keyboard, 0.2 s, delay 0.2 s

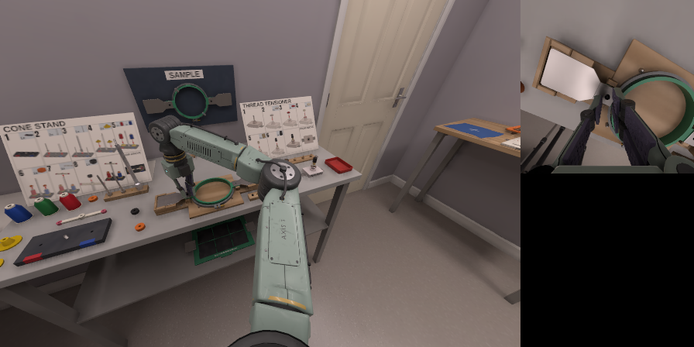R -275 443 491, 0 100 0, 65 0 76, 16. Base. Camera 481, 0 59 81, 100 0 0

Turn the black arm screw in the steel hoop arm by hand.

> a1 f1 s1 e12 x10
